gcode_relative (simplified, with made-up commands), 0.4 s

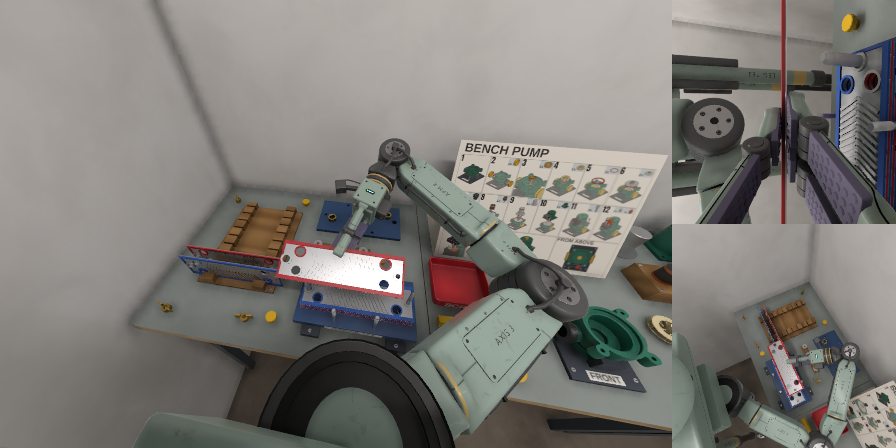R 494 46 157, -88 35 -32, 35 0 -94, 3. Base. Camera 234 13 519, 66 11 -74, 16 -99 0

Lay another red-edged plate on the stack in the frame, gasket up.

G91 G1 X-4.6 Y-30.9 Z-31.6 A-0.1 B9.5 C0.2 S0.0
